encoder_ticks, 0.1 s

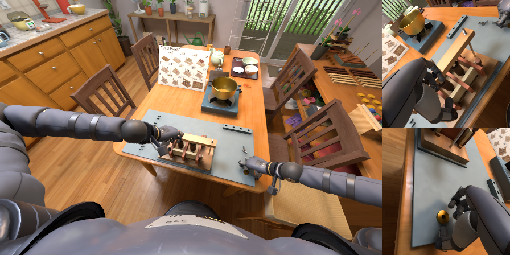R joints 52 74 -105 112 43 -13 13, 357 -271 20, -1 0 -100, 64 76 -1, 26, tips 16 19 106, 16 75 108, 6 44 74, -10 40 66, -22 39 60. L joints 85 55 -109 136 41 -50 62, 382 103 196, -8 -7 -99, -80 60 2, 22, tips 17 -21 106, 17 -73 108, 6 -44 74, -10 -40 66, -22 -40 59. Torso joints 748. Base. Camera 123 6 700, 59 5 -81, 8 -100 0
2639,2884,857,3325,2541,1898,2200,26,16,19,106,16,75,108,6,44,74,-10,40,66,-22,39,60,3011,2678,802,3597,2516,1477,2758,22,17,-21,106,17,-73,108,6,-44,74,-10,-40,66,-22,-40,59,748,0,0,2048

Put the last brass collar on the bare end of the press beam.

2639,2884,857,3324,2541,1898,2200,26,16,19,106,16,75,107,6,44,74,-10,41,67,-21,39,60,3024,2640,757,3601,2527,1542,2618,22,17,-22,106,16,-73,107,6,-43,74,-10,-40,66,-21,-40,59,748,0,0,2048
